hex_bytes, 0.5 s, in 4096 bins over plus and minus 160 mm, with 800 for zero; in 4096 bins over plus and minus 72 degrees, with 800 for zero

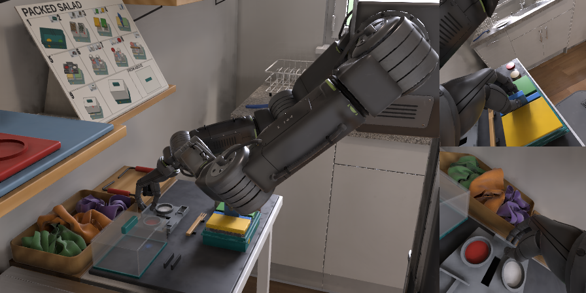R -193 640 1165, -3 99 -16, -95 2 32, 12, tips 13 28 104, 20 52 105, 5 52 105, -8 34 55, -18 33 50. L 36 584 1078, 29 95 -9, -30 0 -95, 7, tips 13 -30 104, 20 -49 105, 6 -49 105, -8 -36 47, -18 -35 43. Base. Camera 684, 0 37 93, 100 -1 0

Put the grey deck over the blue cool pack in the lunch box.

8007F6809800800800DA37FA80380D8088058088007FB80A7FE7FF8007FE80C809800800800800800800FFF800800800800800800800800800800800800800800800800800800
